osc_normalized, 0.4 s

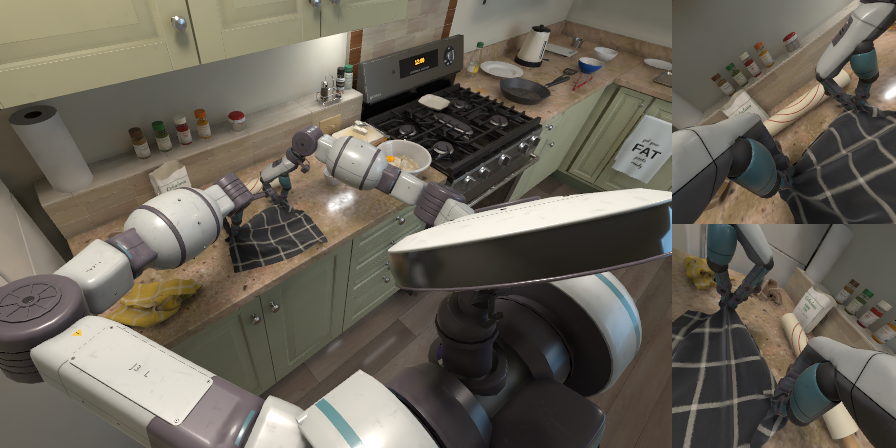R 887 -137 977, -3 -2 -100, 62 78 -3, 0, tips 22 44 154, 30 63 155, 5 61 154. L 805 60 1013, 0 0 -100, -100 1 0, 0, tips 19 -48 154, 30 -59 154, 5 -60 153. Base. Camera 32 287 1796, 55 -45 -71, -60 -80 4

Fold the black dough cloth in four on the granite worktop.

[0.091, -0.121, -0.046, -0.049, 0.049, -0.240, 1.00, 0.000, 0.000, 0.000, 0.000, 0.000, 0.000, 0.000, 0.000, 0.000, 0.000, 0.000, 0.000, 0.000, 0.000, 0.000, 1.00, 0.000, 0.000, 0.000, 0.000, 0.000, 0.000, 0.000, 0.000, 0.000, 0.000, 0.000, 0.000]
